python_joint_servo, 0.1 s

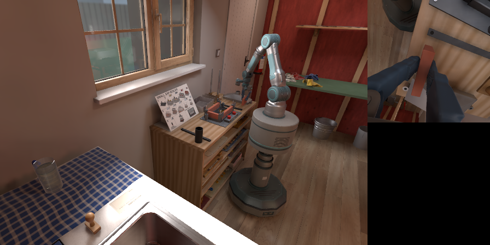R joints -14 25 127 0 28 50, 443 102 89, 1 0 -100, 59 81 1, 21. Torso joints 170. Base. Camera -1338 847 822, 87 -7 -48, -8 -100 1
arm.servo_j([-0.244, 0.431, 2.209, -0.002, 0.488, 0.875])
arm.gripper.move(0.021)
torso.move(0.170)
base.move(0.000, 0.000, 0.000)

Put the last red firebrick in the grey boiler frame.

arm.servo_j([-0.243, 0.409, 2.205, -0.005, 0.515, 0.876])
arm.gripper.move(0.000)
